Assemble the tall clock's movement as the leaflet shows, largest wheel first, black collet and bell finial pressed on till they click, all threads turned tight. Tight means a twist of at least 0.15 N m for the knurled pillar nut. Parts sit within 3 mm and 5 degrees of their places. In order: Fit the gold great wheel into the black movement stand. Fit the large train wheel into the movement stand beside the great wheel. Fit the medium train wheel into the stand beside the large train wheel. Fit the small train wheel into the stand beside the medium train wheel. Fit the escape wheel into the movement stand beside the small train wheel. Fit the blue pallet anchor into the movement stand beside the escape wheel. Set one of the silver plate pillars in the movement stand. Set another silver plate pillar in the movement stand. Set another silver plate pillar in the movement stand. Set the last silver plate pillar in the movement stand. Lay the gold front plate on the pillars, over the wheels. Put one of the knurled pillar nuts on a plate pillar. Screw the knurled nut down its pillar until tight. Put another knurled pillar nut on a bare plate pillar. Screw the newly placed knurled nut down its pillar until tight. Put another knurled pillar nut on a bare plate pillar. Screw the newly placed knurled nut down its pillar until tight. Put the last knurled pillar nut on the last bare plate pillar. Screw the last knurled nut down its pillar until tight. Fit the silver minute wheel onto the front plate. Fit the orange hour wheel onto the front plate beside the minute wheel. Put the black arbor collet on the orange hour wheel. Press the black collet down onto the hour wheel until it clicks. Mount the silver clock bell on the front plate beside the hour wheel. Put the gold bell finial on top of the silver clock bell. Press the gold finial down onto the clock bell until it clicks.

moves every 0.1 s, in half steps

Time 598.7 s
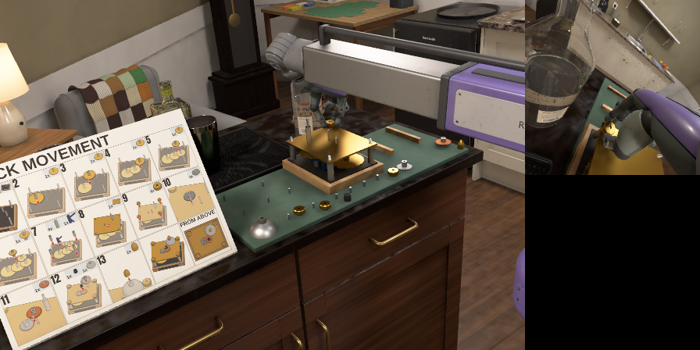C527 R527626562500600500594500535016t513532621i525563622m506563623r492528565l483531557e520577528

R502496498500518500500t508525489i497487497m499486494r500501498
Rt510527488i496485496m499484493
Rt511529486i496483495m499484493
Rt511527487i496484495m499486494
Rt510525488i497485495m499489495
Rt509523490i498486496m500490496
Rt506513496i499492498m500495498
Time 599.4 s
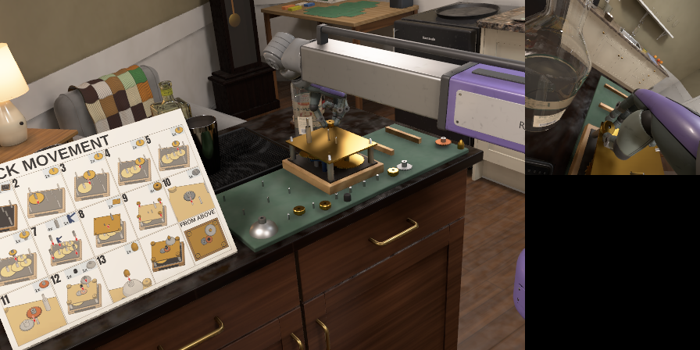C527 R527626561500600500595500531015t513532621i524564623m506561622r493529564l483531556e518577530

R502496500500500500500t500501500i500499500m500499500r500500499
Rt500499500i499500500m500500499r500499500
Ri499501500m500501500r499500500
Rt501500500r500501500
Rt501499500i500501500m500501500r500501499
Rt501496500i500504500m500504500r500500499
Rt502492500i500507500m501508500r499500503l500500502
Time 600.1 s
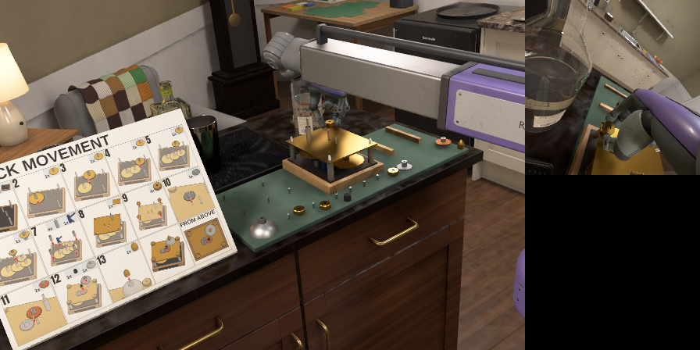C527 R527626562500600500595500531022t513529622i524567623m505565623r493529565l483531557e518577530

R502498498t502495500i500505500m501507500l499500508
Ri500501500m501504500r499502509l499500506
Rl500501509
Rr499501506
Rr500501504l500502505
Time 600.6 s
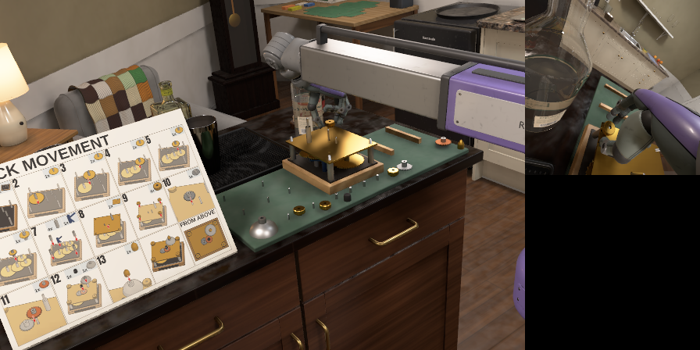C527 R527626562500600500595500531033t515524622i523571623m506571623r491531575l482531567e518577530

Rl500501502
Rr500500502l500501502
R502498498500496500500i500499500m500499500r500500501l500501502
R502498498500464500500t501503500i500498500
R502498498500426500500t501509498i500495499m500496499r500500497l501500499
